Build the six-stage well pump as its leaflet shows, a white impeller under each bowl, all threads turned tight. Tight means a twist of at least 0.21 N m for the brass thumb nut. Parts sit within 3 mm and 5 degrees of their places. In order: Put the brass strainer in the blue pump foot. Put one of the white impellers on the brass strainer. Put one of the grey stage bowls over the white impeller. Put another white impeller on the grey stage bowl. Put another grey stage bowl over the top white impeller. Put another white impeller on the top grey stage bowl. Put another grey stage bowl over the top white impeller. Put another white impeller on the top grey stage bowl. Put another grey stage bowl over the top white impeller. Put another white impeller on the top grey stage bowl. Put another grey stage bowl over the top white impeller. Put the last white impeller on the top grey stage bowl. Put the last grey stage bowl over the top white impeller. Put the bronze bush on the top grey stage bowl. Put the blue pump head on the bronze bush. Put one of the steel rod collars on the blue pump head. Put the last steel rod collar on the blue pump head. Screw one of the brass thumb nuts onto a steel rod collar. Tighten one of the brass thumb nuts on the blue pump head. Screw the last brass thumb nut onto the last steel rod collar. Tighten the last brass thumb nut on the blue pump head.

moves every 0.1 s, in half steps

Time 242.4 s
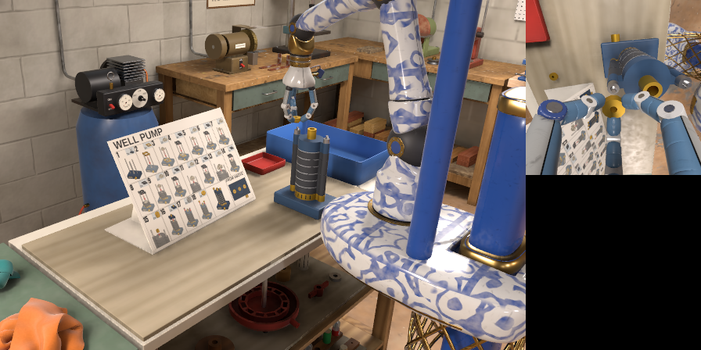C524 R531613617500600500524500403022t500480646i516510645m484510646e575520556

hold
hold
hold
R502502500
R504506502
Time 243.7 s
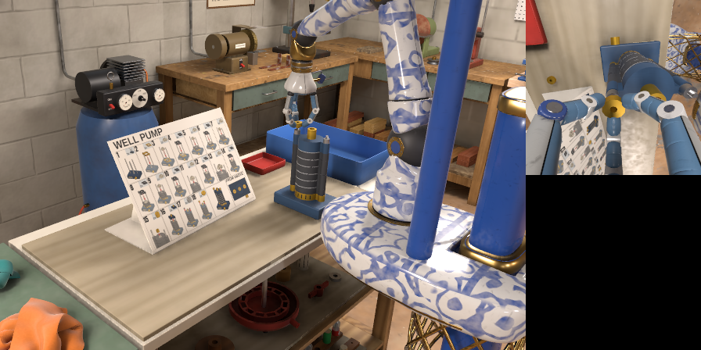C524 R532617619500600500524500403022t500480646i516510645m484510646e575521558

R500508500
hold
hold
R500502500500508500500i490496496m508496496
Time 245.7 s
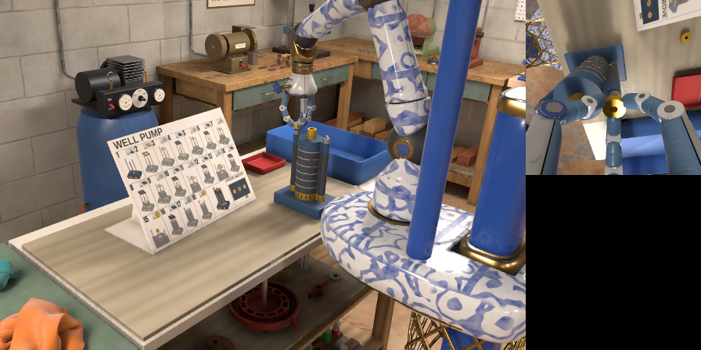C524 R533618619500600500494500600022t500481645i517511646m485510645e568522554

R502500498500624498500e481502488
R502502498500624500500
R502502498502624500500
R502500498502624500500
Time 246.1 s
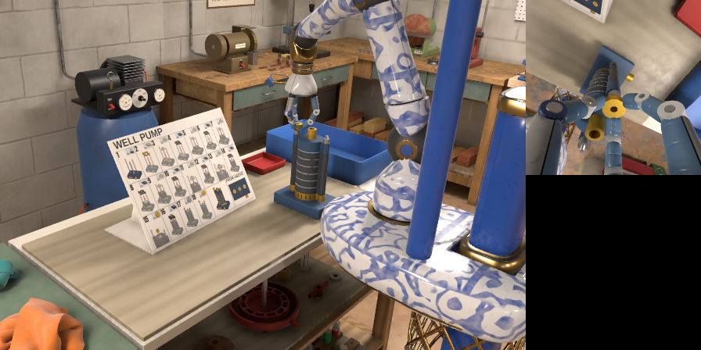C524 R533618619500600500574500568022t500481646i517511646m485509645e565522552

R500500498500624498500m508496497
R500500498500624500500
R500500498500624500500
R500500498500624500500
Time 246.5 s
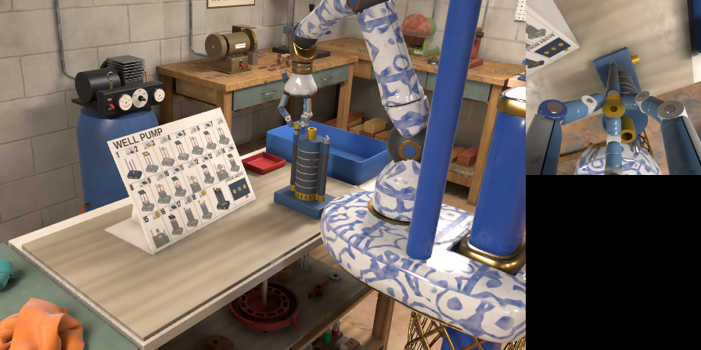C524 R533618619500600500600500496022t500481646i517511646m485509646e561523550

R500502500500624498500
R500500500500616498500t500505498i492497497m506498498
R500500498500580500500t500502499i497499499m502499499
R500500498500538500500t500499500i501500500m499500500
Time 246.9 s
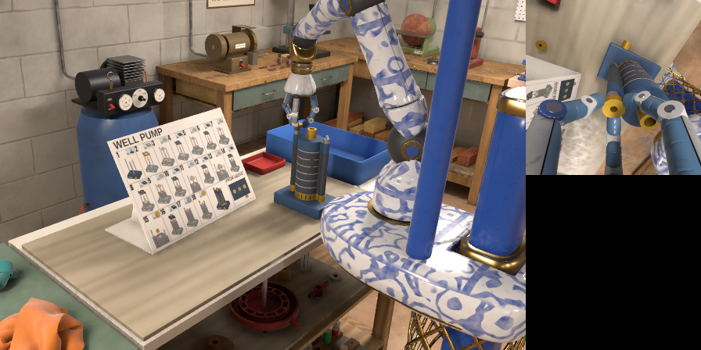C524 R532618619500600500569500428023t500480646i517510646m484510646e557524548

R500502498500514500500t500499500i501501500m499500500
R500502500t500498500i501502500m498501500
Rt500498500i501502500m498501500
Rt500498500i502502500
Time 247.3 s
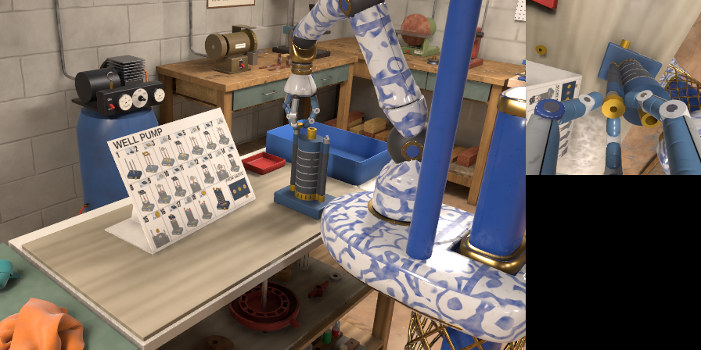C524 R532619619500600500564500424028t500477646i519512646m482510646e557524548

R500500500500490500500i501501500m498501500
R500500500500450500500t500499500i502501500m497502500
R502498502500406500500t500499500
R502498502500380500500t500499500m497501500
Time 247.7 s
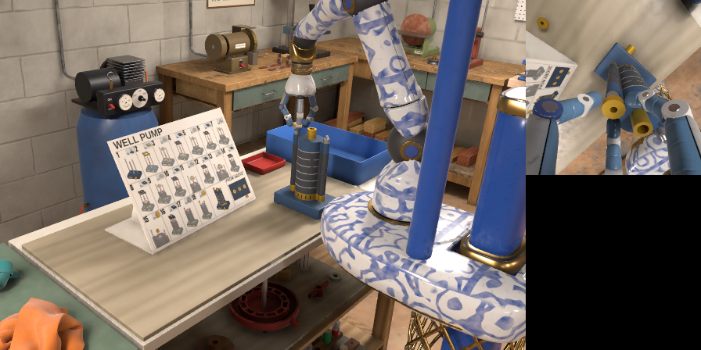C524 R533619619500600500591500459032t500476646i521513646m480512646e559524549

R502498502500376500500t500499501m498501501
R502500500500376500500
R500500500500374500500i501500501
R500500500498374500500
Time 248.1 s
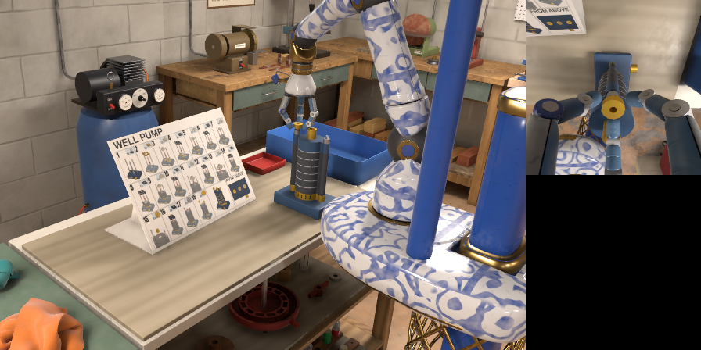C524 R533619619500600500589499546034t500475647i522513647m478513647e563522551

R500500500498376500500
R500500500498376500500
R500498500498376502500
R500498500498376502500
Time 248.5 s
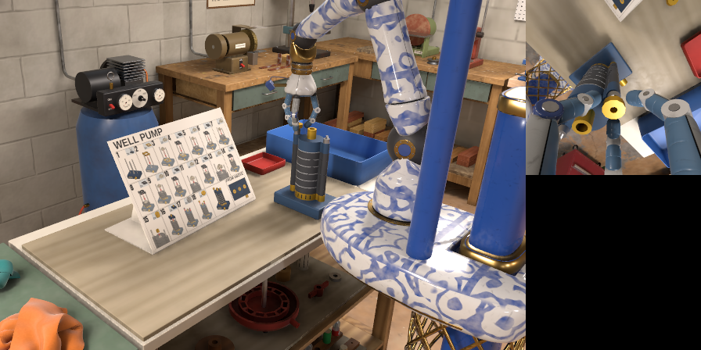C524 R533618619500600500520500598035t500475647i522513647m478513647e566522553

R500500500500376500500
R502500500500376500500
R500500500498376500500
R500500500498378500500
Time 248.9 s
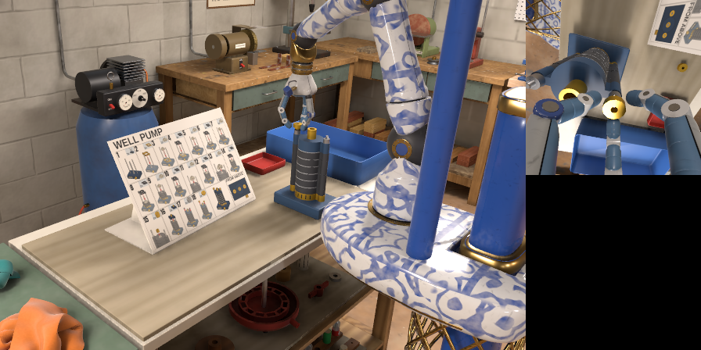C524 R533619619500600500436500577035t500475647i522513647m478513647e569521555

R500500500500376500500
R500500500500376500500
R500500500498374500500
R500500500498374500500
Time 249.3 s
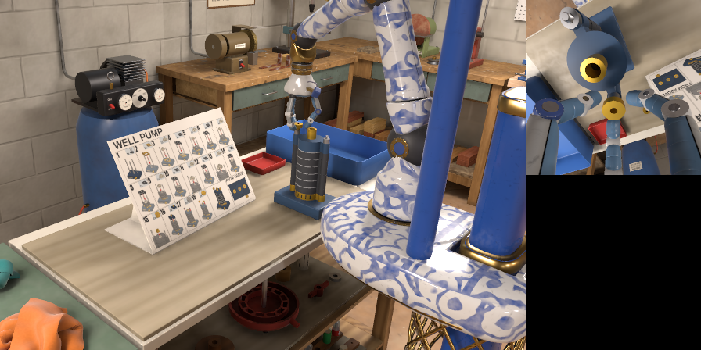C524 R533619619500600500400500498035t500475647i522513647m478513647e571521556

R500500500500376500500e504500502
R500498500500378500500
R500500500498378500500
R500500500498376500500
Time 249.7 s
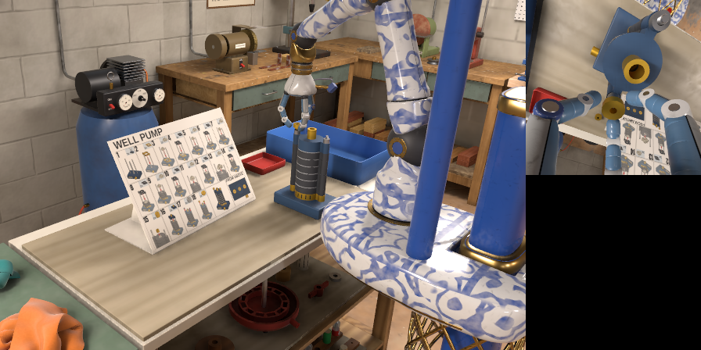C524 R533619619500600500430500429035t500475647i522513647m478513647e573521557

R500500500500376500500t500504500i497498500m503498500
R500498500500376502500t500506500i495497500m505497500
R500500500500384502500
R502500500500424500500t500503499i496498499m503498499
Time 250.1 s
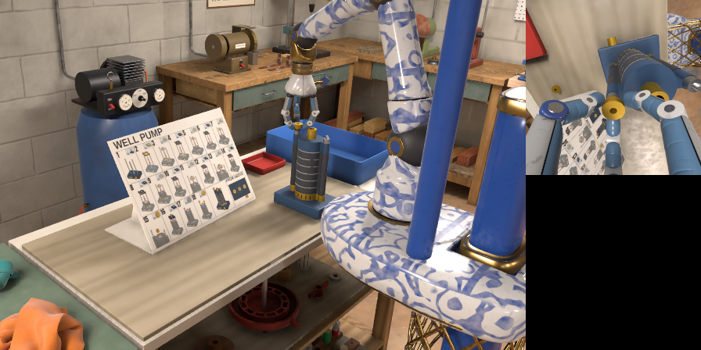C524 R533619619500600500518500402026t500480647i518511647m481510647e575521558

R500500500500470500500t500507496i491495495m509495495
Rt500509496i489493494m512494494
Rt500506497i493495496m509496496
R500498500500510500500t500508496i490493494m513494494
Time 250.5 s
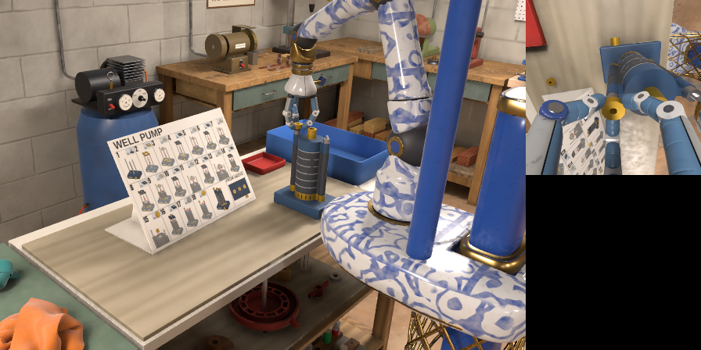C524 R533619619500600500523500403023t500481646i516510646m482509646e575521559

R500498500500550500500t500509496i489493494
R502498500500594500500m514494493
R502498500500618498500t500510496i486493493m514492493
R502498500500624498500t500512495i484492492m516490491
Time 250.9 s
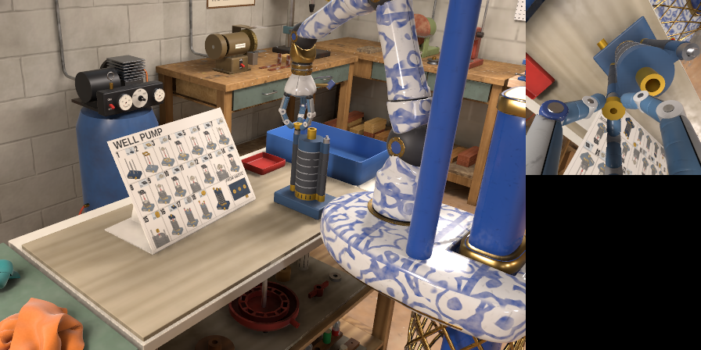C524 R533619619500600500468500405022t500482646i517509646m483510646e574521558

R502498500502624500500t500514494i482491490m518489490
R502498498502624500500t500514493i481491489m518489489
R500498498500624500500t500513494i482491490
R500498500500624500500t500512494m517490490
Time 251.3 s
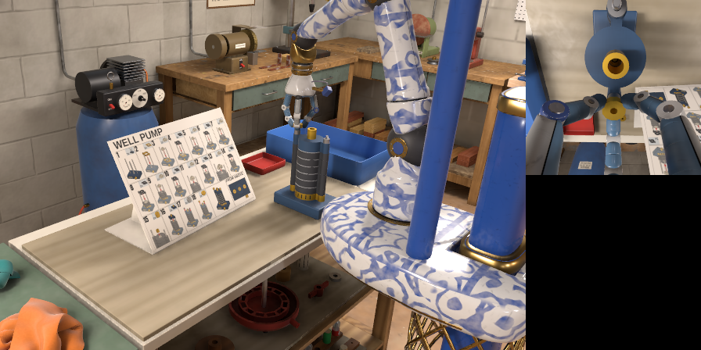C524 R533619619500600500403500476021t500482646i516509646m484510646e572521557

R500498500500624500500t500511494i484492491
R500498500500624500500m516491491
R500498500500624500500t500511495
R500498500502622500500t500512494i483492490
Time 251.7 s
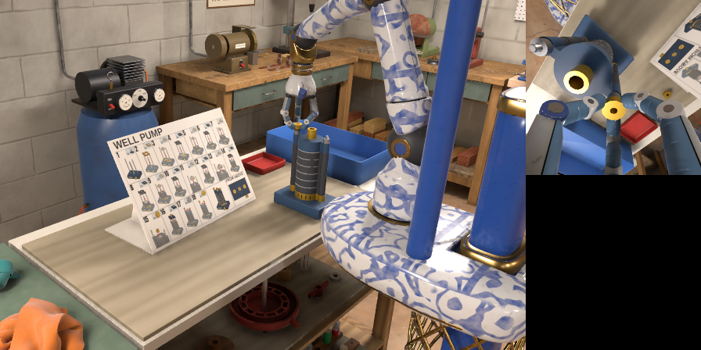C524 R533619619500600500414500551022t500482646i516509646m484510646e570521556

R500498500502624500500t500513494i481491490m518490490
R500498500500624500500m518489489e483502489
R500498500500624500500t500514493
R500498500500622500500i481492489
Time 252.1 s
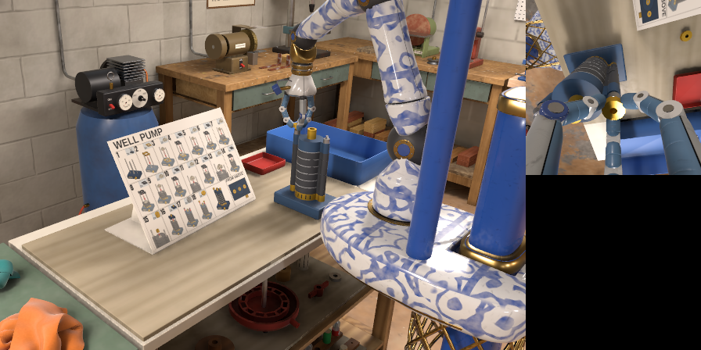C524 R533619619500600500496500600021t500482646i516509645m484509646e567522554

R502498500500624500500
R500498500500624500500
R500498500502624498500
R502496500502624498500
